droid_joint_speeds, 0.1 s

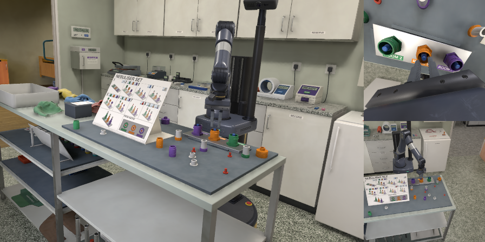R joints -33 32 90 0 57 0, 428 236 97, 0 0 -100, 54 -84 0, 21. Torso joints 499. Base. Camera 1471 933 421, -73 -63 -25, -66 74 6

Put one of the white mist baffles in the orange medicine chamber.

[-0.02, -0.47, 0.28, 0.00, 0.20, 0.02, 0.81, 0.000, 0.000, 0.000, 0.00]
